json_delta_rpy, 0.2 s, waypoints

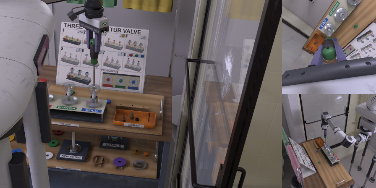R 567 -296 1163, 0 0 -100, 73 68 0, 31. Base. Camera -644 -339 1700, 85 -10 -52, -8 -99 7

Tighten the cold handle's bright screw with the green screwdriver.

{"arm": {"position": {"x": 1.4, "y": -0.4, "z": -4.0}, "rotation": {"roll": 0.3, "pitch": -0.1, "yaw": -2.4}, "grip": 0.19}, "base": {"forward": -0.1, "left": 0.0, "turn_left": 0.0}}
